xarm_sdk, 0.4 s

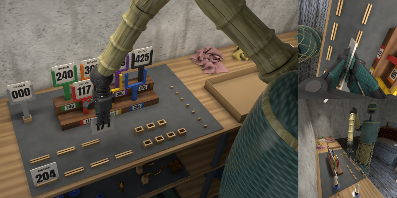R 726 -84 191, 0 0 -100, 85 -52 1, 2. Base. Camera 152 632 1121, 35 -67 -66, -85 -52 8
arm.set_servo_cartesian([726.3, -84.0, 191.0, 179.7, 0.0, 58.5])
arm.set_gripper_position(17)
base.move(0.0, 0.0, 0.0)

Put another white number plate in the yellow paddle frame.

arm.set_servo_cartesian([767.9, -161.0, 244.8, 179.5, 0.1, 58.5])
arm.set_gripper_position(0)
